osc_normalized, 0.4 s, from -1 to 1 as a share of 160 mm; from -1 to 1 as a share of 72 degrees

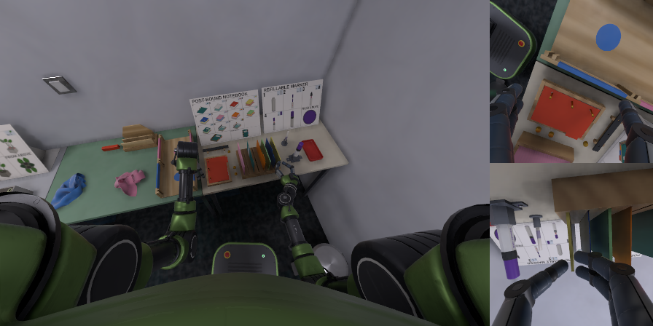R 576 -190 873, 95 25 -17, -25 97 0, 8, tips 0 -13 145, 12 12 146, -12 12 146. L 532 279 901, 0 0 -100, 82 57 0, 126, tips 0 75 145, 12 -74 147, -12 -74 147. Base. Head 2 58. Camera 101 2 1648, 52 1 -85, 3 -100 0

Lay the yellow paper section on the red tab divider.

[0.074, 0.021, -0.016, 0.000, 0.000, 0.000, 0.88, 0.000, 0.000, 0.000, 0.000, 0.000, 0.000, 0.000, 0.000, 0.000, 0.000, 0.000, 0.000, 0.000, 0.000, 0.000, -1.00, 0.000, 0.000, 0.000, 0.000, 0.000, 0.000, 0.000, 0.000, 0.000, 0.000, 0.000, 0.000, 0.000, 0.000]
